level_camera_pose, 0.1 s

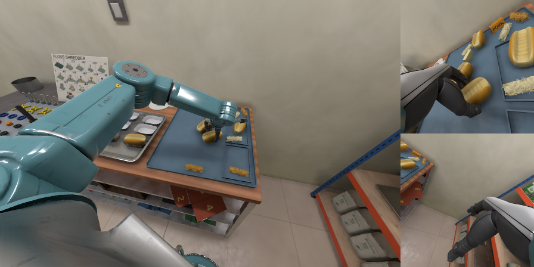R 461 224 97, 0 100 0, 52 0 85, 96, tips 15 -12 123, 21 106 124, 4 106 125. L 60 456 467, 0 100 0, 37 0 -93, 58, tips 15 -10 124, 21 -83 125, 4 -83 125. Base. Head 32 44. Camera 495, 0 69 72, 100 0 0
R615556274500600500552500585096t500500500i500500500m500500500 L515614367500600500537500407058t500500500i500500500m500500500 B500500500 E500500

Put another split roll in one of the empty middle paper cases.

L515615367500600500537500407050t500497500i500505500m500505500 E499500
